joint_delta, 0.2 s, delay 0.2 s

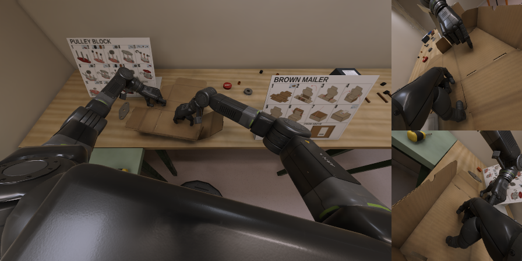R joints 61 0 -82 67 81 -54 -36, 413 167 17, 0 1 -100, -7 100 1, 42, tips 15 8 124, 15 87 126, 6 43 75, -10 41 66, -21 39 59. L joints 44 41 -33 49 95 -84 -93, 499 351 4, 2 -11 -99, -15 98 -11, 29, tips 16 -17 107, 16 -78 108, 6 -44 74, -10 -40 66, -22 -39 60. Torso joints 369. Base. Head 14 59. Camera 54 15 595, 49 12 -86, 24 -97 0

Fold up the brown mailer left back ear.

R484498493484497512486484t501515499i501484499m500500495r500500496l501500497 L548479495391491467429499t500500500i500500500m500500500r499500500l500500501 B500500500 E500500
